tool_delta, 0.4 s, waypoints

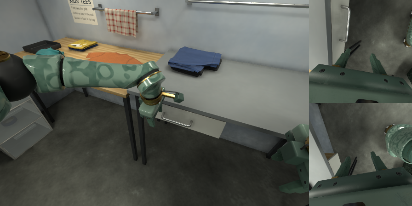R 299 341 156, 4 98 17, -25 17 -95, 60. L 6 400 395, 11 96 25, -40 28 -87, 60. Base. Head 8 40. Camera 1252, 0 64 77, 100 0 0

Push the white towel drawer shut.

R500500500500500500500 L472540452492500500500 B500500500
